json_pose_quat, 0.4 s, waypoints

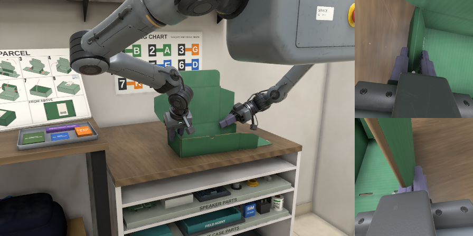R 516 -195 66, 19 90 -38, 98 -18 7, 6. L 490 47 58, 52 -17 -84, -22 -97 7, 22. Base. Camera -471 575 414, 84 -47 -25, -49 -87 -1
{"right": {"position": [0.516, -0.195, 0.066], "rotation": [0.332, -0.625, -0.549, -0.445], "gripper": 0.006}, "left": {"position": [0.490, 0.047, 0.058], "rotation": [0.062, 0.953, -0.096, 0.280], "gripper": 0.022}, "base": [0.000, 0.000, 0.000]}

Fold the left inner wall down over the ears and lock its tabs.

{"right": {"position": [0.515, -0.192, 0.066], "rotation": [0.331, -0.620, -0.553, -0.447], "gripper": 0.000}, "left": {"position": [0.490, 0.046, 0.052], "rotation": [0.055, 0.954, -0.096, 0.279], "gripper": 0.011}}
